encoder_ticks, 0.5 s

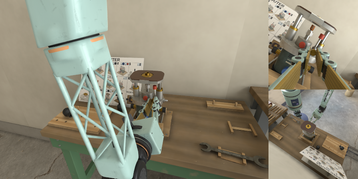R joints -32 67 123 -93 91 168, 714 35 927, 59 -81 0, -75 -54 39, 17. Torso joints 162. Base. Camera 308 414 1276, 73 -52 -45, -60 -80 -6
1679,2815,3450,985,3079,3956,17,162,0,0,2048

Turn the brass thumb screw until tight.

1679,2815,3449,986,3080,3944,32,162,0,0,2048
